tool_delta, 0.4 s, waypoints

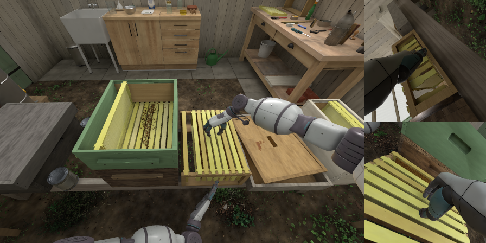R 199 723 538, 0 100 0, -100 0 -2, 39, tips 21 28 154, 30 87 155, 6 88 154. L 69 868 263, -33 3 94, -94 -7 -33, 35, tips 72 -128 92, 37 -177 120, 6 -190 126. Base. Head 0 49. Camera 1419, 0 75 66, 100 0 0

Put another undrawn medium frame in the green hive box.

R499501518500500500499t500500500i500500500m500500499 L498494513500500500499m500500501 B500500500
